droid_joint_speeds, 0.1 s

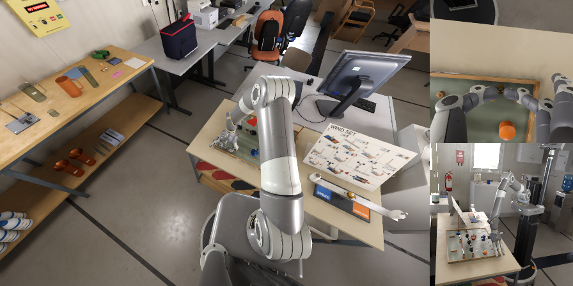R joints -16 56 9 98 -12 40 -66, 525 229 34, -17 5 -98, 21 98 2, 8, tips 0 -18 157, 30 107 170, 0 13 160, -30 104 172. Torso joints 870. Base. Camera 8 175 925, 52 14 -85, 25 -97 0

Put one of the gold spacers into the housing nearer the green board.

[0.24, -0.38, 0.04, 0.32, -0.05, 0.11, -0.19, 1.00, 0.000, 0.000, 0.000, 0.000, -0.013, 0.007, 0.000, 0.000, 0.000, 0.000, -0.015, 0.009, -0.001, 0.000, 0.000, 0.00]
